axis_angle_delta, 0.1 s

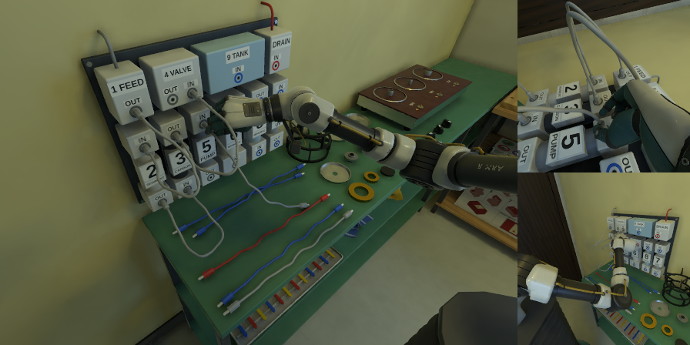R 616 -436 1083, 78 -15 -61, 53 69 50, 8, tips 15 30 124, 15 62 125, 6 44 74, -10 41 66, -21 39 59. Base. Camera 388 119 1481, 15 -73 -67, -98 -21 1

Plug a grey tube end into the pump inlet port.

position: 0.1 0.0 -0.2; gripper: 0.4; thumb: 0.0 0.2 0.0; index: 0.0 -0.4 0.0; middle: 0.0 0.0 0.0; ring: 0.0 0.0 0.0; little: 0.0 0.0 0.0
